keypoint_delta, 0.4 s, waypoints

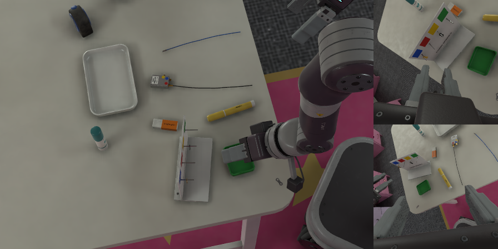R 170 1110 724, -62 73 -27, 0 35 94, 94. L 29 1212 468, -65 75 11, 73 58 36, 24. Camera 1400, -5 91 41, 100 6 0

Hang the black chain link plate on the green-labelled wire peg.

R500500500500500500500500500 L482541541500497511520521471
